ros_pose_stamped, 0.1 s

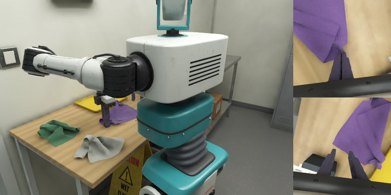R 421 -139 83, 1 0 -100, 90 43 1, 40. L 411 77 14, 1 -1 -100, -100 5 -1, 2. Base. Camera -396 549 536, 68 -63 -38, -68 -73 -1
right_pose: {position: {x: 0.4213, y: -0.1385, z: 0.0831}, orientation: {x: 0.534, y: 0.845, z: 0.002, w: 0.002}}
right_gripper: {position: 0.0396}
left_pose: {position: {x: 0.4106, y: 0.0768, z: 0.0136}, orientation: {x: -0.690, y: 0.724, z: -0.004, w: 0.000}}
left_gripper: {position: 0.0019}
base: {forward: 0.0000, left: 0.0000, turn_left: 0.000}

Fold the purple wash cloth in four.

right_pose: {position: {x: 0.4220, y: -0.1384, z: 0.0829}, orientation: {x: 0.535, y: 0.845, z: 0.001, w: 0.001}}
left_pose: {position: {x: 0.4096, y: 0.0778, z: 0.0106}, orientation: {x: -0.690, y: 0.724, z: -0.002, w: 0.000}}
left_gripper: {position: 0.0012}
base: {forward: -0.0001, left: 0.0000, turn_left: 0.000}
